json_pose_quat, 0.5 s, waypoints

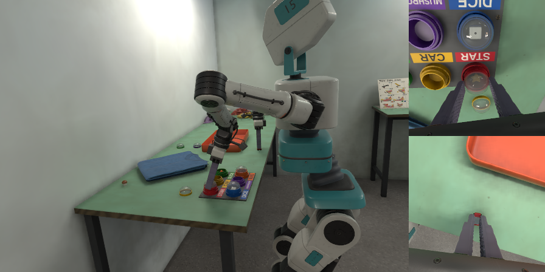R 265 -443 25, 0 0 -100, 16 -99 0, 11. L 406 149 47, 34 4 -94, -11 99 0, 51. Base. Camera 104 1090 485, 30 -92 -24, -95 -29 -9
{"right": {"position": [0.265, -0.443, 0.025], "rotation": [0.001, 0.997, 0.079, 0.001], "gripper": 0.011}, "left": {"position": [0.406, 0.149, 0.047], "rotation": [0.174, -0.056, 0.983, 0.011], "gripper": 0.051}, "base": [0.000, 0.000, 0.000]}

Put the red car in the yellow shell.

{"right": {"position": [0.265, -0.443, 0.044], "gripper": 0.008}, "left": {"gripper": 0.042}}
